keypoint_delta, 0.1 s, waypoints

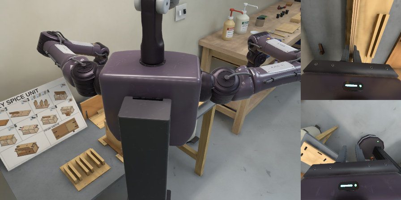R 473 692 970, 0 100 0, 6 0 -100, 24. L -272 800 1130, 0 100 0, 70 0 -72, 9. Base. Camera 901, -1 60 80, 100 1 0

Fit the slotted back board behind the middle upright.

R500500500500500500499500500 L499491500496499507508499494 B500500500
